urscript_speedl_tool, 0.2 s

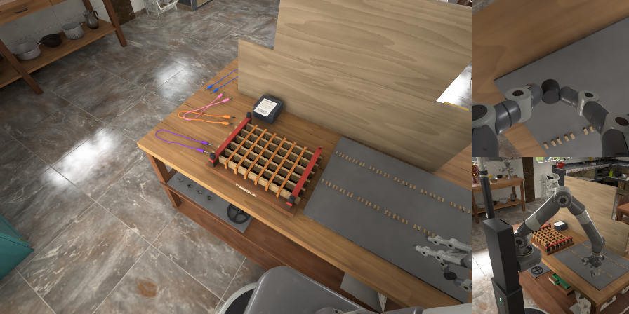R 666 781 125, -2 100 5, -48 -5 87, 18, tips 0 -21 175, 30 107 171, 0 20 177, -30 106 171. Base. Camera 872, 0 81 59, 100 0 0

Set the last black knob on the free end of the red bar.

speedl(in_tool([0.000, 0.133, -0.174, -0.02, 0.02, -0.08]), a=5)
rq_move(250)
set_thumb([0.000, 0.000, 0.000])
set_index([0.000, 0.000, 0.000])
set_middle([0.000, 0.000, 0.000])
set_ring([0.000, -0.014, 0.006])
set_base([0.000, 0.000, 0.00])
